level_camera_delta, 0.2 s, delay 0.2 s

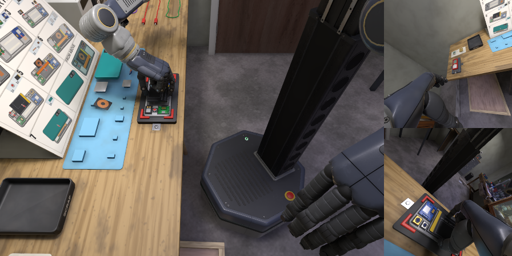R -101 537 527, 0 99 -13, 100 0 -1, 35, tips 15 13 124, 15 80 125, 6 45 63, -10 42 56, -22 42 51. L 167 304 118, 0 100 0, 89 0 45, 96, tips 15 12 123, 21 -106 124, 4 -106 125, -13 -107 122, -28 -104 102. Base. Camera 1420, -1 81 59, 100 1 0

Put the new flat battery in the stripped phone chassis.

R500503500492500500485t500515498i502485498m500500500r500500500l501499501 L500500500500500500500 B500500500
